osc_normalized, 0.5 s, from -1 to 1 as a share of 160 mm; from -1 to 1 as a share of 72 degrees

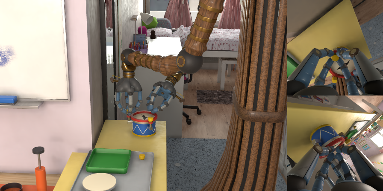R 384 -120 120, 42 72 -56, 29 48 83, 11, tips 0 -16 179, 16 0 178, 0 15 179, -16 0 178. L 504 -85 119, 1 0 -100, 29 -96 0, 20, tips 0 20 178, 20 0 178, 0 -19 178, -20 0 178. Camera 209 1738 829, 11 -94 -32, -99 -12 0

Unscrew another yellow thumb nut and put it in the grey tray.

[0.000, 0.000, 0.000, 0.000, 0.000, 0.000, 0.83, 0.000, 0.000, 0.000, 0.000, 0.000, 0.000, 0.000, 0.000, 0.000, 0.000, 0.000, 0.000, -0.003, 0.002, 0.058, 0.000, 0.000, 0.000, 0.95, 0.000, 0.000, 0.000, 0.000, 0.000, 0.000, 0.000, 0.000, 0.000, 0.000, 0.000, 0.000]
